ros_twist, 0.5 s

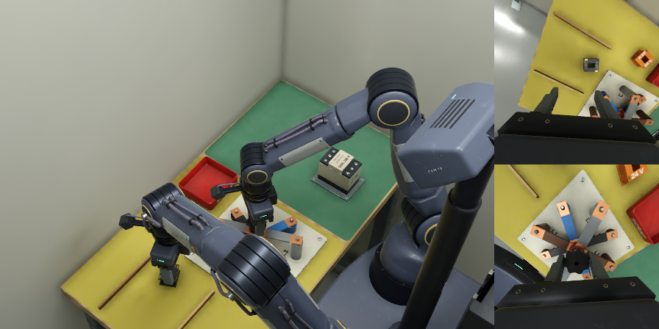R 391 0 112, 0 0 -100, 82 -57 -1, 45. L 446 216 156, 0 0 -100, 40 -92 0, 70. Base. Camera -159 708 1458, 39 -48 -78, -78 -63 -1

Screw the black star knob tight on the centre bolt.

right_twist: {linear: {x: 0.001, y: 0.001, z: 0.000}, angular: {x: 0.00, y: -0.01, z: -2.24}}
right_gripper: {position: 0.035}
left_twist: {linear: {x: 0.000, y: 0.000, z: 0.000}, angular: {x: 0.00, y: 0.00, z: 0.00}}
left_gripper: {position: 0.070}
cmd_vel: {linear: {x: 0.000, y: 0.000}, angular: {z: 0.000}}
